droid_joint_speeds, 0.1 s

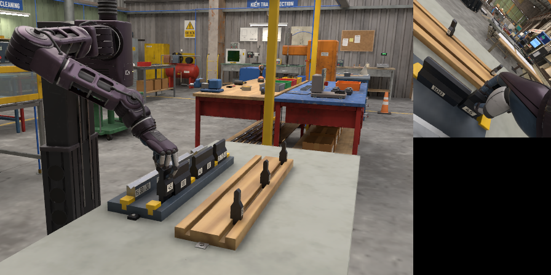R joints 95 103 -129 119 32 -38 66, 342 -434 92, 1 0 -100, 95 -31 1, 7, tips 12 30 104, 19 49 105, 5 49 105, -9 36 47, -18 35 43. Torso joints 774. Base. Camera 542 -1367 404, -10 97 -22, 99 11 2

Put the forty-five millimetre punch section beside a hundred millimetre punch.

[-0.14, -0.07, 0.01, -0.04, -0.18, 0.08, 0.21, 1.00, 0.000, 0.000, 0.000, 0.000, 0.000, 0.000, 0.000, 0.000, 0.000, 0.000, 0.000, 0.000, 0.000, 0.000, 0.000, 0.001, 0.000, 0.000, 0.00]
